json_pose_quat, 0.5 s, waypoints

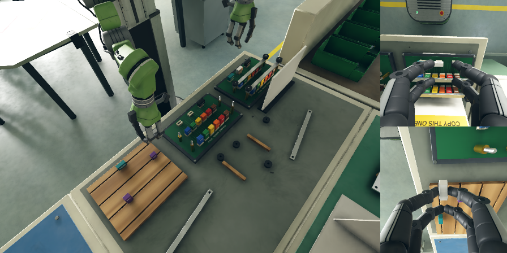R 424 -362 932, 0 -19 -98, 100 -1 1, 9, tips 18 -12 146, 18 13 146, -18 6 143, -18 -5 143. L 408 149 1013, 0 0 -100, 0 100 0, 32, tips 18 24 147, 18 -24 147, -18 -24 147, -18 24 147. Base. Camera 799 -498 1492, -43 37 -82, 72 69 -7
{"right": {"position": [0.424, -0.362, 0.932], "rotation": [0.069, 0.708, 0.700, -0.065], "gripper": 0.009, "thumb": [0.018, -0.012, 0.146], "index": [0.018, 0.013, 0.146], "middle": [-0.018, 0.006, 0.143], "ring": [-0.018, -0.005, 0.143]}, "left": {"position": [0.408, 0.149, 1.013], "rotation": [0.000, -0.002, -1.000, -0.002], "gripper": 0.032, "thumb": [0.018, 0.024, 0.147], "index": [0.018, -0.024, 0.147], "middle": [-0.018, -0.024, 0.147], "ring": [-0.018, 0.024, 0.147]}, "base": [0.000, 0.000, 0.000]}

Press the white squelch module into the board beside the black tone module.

{"right": {"position": [0.434, -0.221, 0.933], "rotation": [0.064, 0.709, 0.700, -0.063], "gripper": 0.000, "thumb": [0.018, -0.007, 0.144], "index": [0.018, 0.006, 0.143], "middle": [-0.018, 0.005, 0.143]}, "left": {"position": [0.408, 0.150, 1.013], "rotation": [0.000, -0.002, -1.000, -0.001], "gripper": 0.031, "thumb": [0.018, 0.024, 0.146], "index": [0.018, -0.024, 0.146], "middle": [-0.018, -0.024, 0.146], "ring": [-0.018, 0.024, 0.146]}}
